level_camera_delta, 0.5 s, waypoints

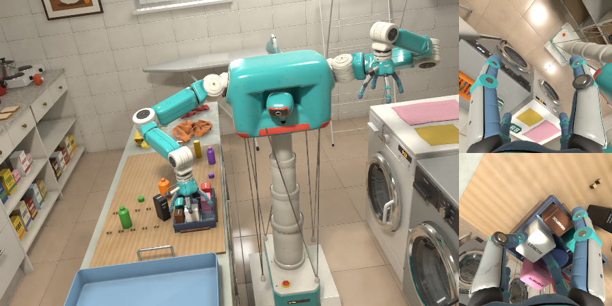R -255 896 1264, 1 100 -1, -5 1 100, 36, tips 0 -25 123, 76 0 122, 0 25 123, -76 0 122. L 476 574 1392, 0 100 0, -100 0 -5, 126, tips 0 73 123, 73 0 123, 0 -73 123, -73 0 123. Base. Camera 996, -6 47 88, 99 12 0

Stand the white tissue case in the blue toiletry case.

R500503500500500500485t500507498i500500500m500490496r500500500 L500500500 B500500500
